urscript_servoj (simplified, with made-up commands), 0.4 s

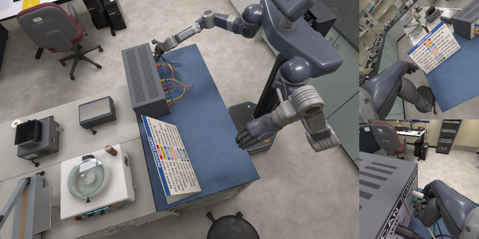R joints 51 77 -87 68 35 -73 126, 653 -445 939, 54 7 -84, 1 -100 -8, 0, tips 15 36 105, 18 56 108, 6 44 64, -10 41 57, -22 42 51. L joints 81 98 -30 86 90 -113 9, 374 432 1261, 0 0 -100, -100 0 0, 96, tips 15 12 123, 21 -106 124, 4 -106 125, -13 -107 122, -28 -104 102. Torso joints 565. Base. Camera 634 669 1994, -1 -47 -88, -96 26 -12
right: servoj([0.8975, 1.3503, -1.5181, 1.1894, 0.6091, -1.2813, 2.1964])
right: rq_move(255)
right: set_thumb([0.015, 0.036, 0.105])
right: set_index([0.018, 0.056, 0.108])
right: set_middle([0.006, 0.044, 0.064])
right: set_ring([-0.010, 0.041, 0.057])
right: set_little([-0.022, 0.042, 0.051])
left: servoj([1.4132, 1.7145, -0.5307, 1.5048, 1.5661, -1.9751, 0.1495])
left: rq_move(0)
left: set_thumb([0.015, 0.012, 0.123])
left: set_index([0.021, -0.106, 0.124])
left: set_middle([0.004, -0.106, 0.125])
left: set_ring([-0.013, -0.107, 0.122])
left: set_little([-0.028, -0.104, 0.102])
set_torso([0.565])
set_base([0.000, 0.000, 0.0000])

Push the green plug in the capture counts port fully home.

right: servoj([0.8964, 1.3606, -1.5314, 1.1895, 0.6206, -1.2748, 2.2034])
right: set_thumb([0.019, 0.052, 0.096])
right: set_index([0.023, 0.038, 0.096])
right: set_middle([0.006, 0.044, 0.063])
right: set_ring([-0.011, 0.042, 0.057])
right: set_little([-0.022, 0.042, 0.050])
left: servoj([1.4103, 1.7161, -0.5333, 1.5011, 1.5643, -1.9739, 0.1487])
set_base([0.000, 0.000, 0.0005])
